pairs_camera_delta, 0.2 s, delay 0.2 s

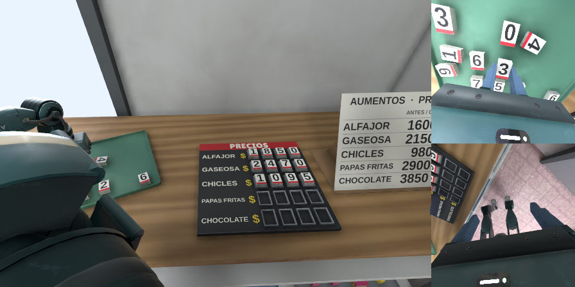R 335 107 238, 0 77 64, 76 42 -49, 110. L -403 83 623, 0 75 66, 93 -24 27, 27. Base. Head 40 40. Camera 508, 0 -77 -64

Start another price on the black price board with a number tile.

R: position x=+0 y=-1 z=+0 | L: position x=+49 y=-10 z=-18 rotation rx=+0.0 ry=+1.1 rz=+0.9 grip=-27 | base forward=+0 left=+0 turn_left=+0.0
